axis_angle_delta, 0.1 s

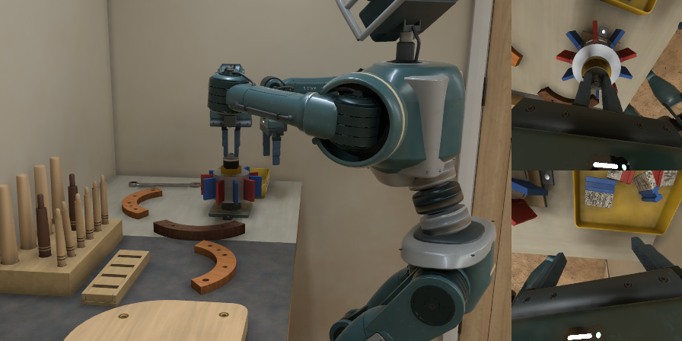R 494 -261 863, 0 0 -100, 68 -73 0, 110. L 513 -66 911, 0 0 -100, -89 -46 0, 18. Base. Camera -347 1281 1271, 49 -84 -25, -86 -50 1

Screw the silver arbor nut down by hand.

right position: 0.0 0.0 0.0; rotation: 0.02 -1.00 -0.07 0.1
left position: 0.1 0.1 0.0; rotation: 0.00 0.00 -1.00 30.0; gripper: 0.0
base: 0.0 0.0 0.0
